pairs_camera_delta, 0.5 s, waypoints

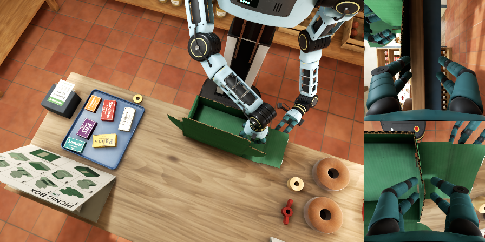R 289 62 1064, 10 36 93, 92 31 -23, 23, tips 19 -20 131, 19 20 131, -19 20 131, -19 -20 131. L 437 58 1171, -68 72 -17, 8 31 95, 52, tips 18 34 131, 19 -34 131, -19 -34 131, -19 34 131. Base. Camera 1960, -3 -34 -94

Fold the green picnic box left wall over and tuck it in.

R: position x=-25 y=+4 z=+42 rotation rx=-1.4 ry=+2.5 rz=-0.8 grip=-1 thumb thumb_x=+0 thumb_y=+0 thumb_z=+0 index index_x=+0 index_y=+0 index_z=+0 middle middle_x=+0 middle_y=+1 middle_z=+1 ring ring_x=+0 ring_y=+0 ring_z=+0 | L: position x=-1 y=+0 z=+0 rotation rx=-0.1 ry=+0.1 rz=+0.0 grip=-1 thumb thumb_x=+0 thumb_y=+0 thumb_z=+0 index index_x=+0 index_y=+0 index_z=+0 middle middle_x=+0 middle_y=+0 middle_z=+0 ring ring_x=+0 ring_y=+0 ring_z=+0 | base forward=+0 left=+0 turn_left=+0.0
